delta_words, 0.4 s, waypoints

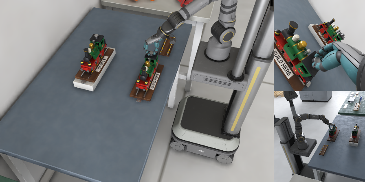R 66 910 1098, 0 100 0, -100 0 6, 15, tips 13 26 104, 20 52 105, 5 54 105. Base. Camera 1061, -1 74 68, 100 1 0

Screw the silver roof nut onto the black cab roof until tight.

R cw 3 close 15t502522491i498491497m499489495 B500500500
